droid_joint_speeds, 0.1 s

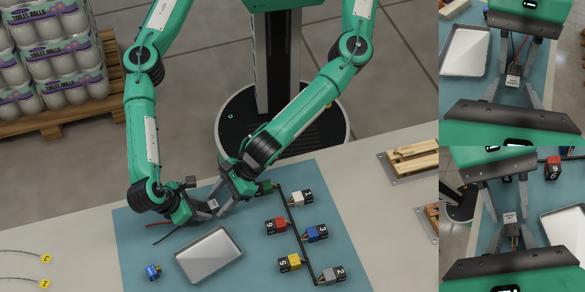R joints 78 30 -88 31 -57 92 -111, 745 -327 21, -21 57 -79, 94 33 -1, 41. L joints 72 -16 -78 35 -94 45 -30, 731 -288 21, 22 -65 -73, -94 -33 0, 54. Torso joints 625. Camera 1548 -243 1308, -62 -1 -79, 9 99 -9

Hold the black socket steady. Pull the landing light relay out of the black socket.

[0.00, 0.00, 0.00, 0.00, 0.00, 0.00, 0.00, 0.63, 0.00, 0.00, 0.00, 0.00, 0.00, 0.00, 0.00, 0.51, 0.000]
